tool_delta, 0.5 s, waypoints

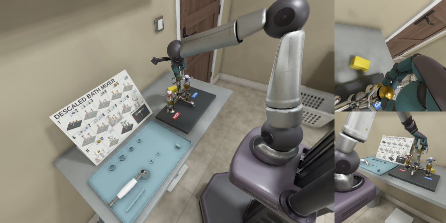R 18 473 743, 13 99 6, -6 -5 100, 20, tips 13 29 124, 25 62 125, 6 65 125, -10 42 56, -22 42 51. Base. Camera 1504, -6 71 71, 100 9 0

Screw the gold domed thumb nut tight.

R500499500500499502506t500497500i500505500m500502499r500499501l500500501 B500500500
